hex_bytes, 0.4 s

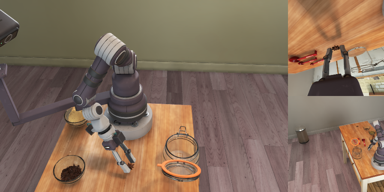R -55 602 449, 44 88 -19, 39 0 92, 25. Camera 647, -1 62 78, 100 2 0

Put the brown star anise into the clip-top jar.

7BF7FC782800800800C5A
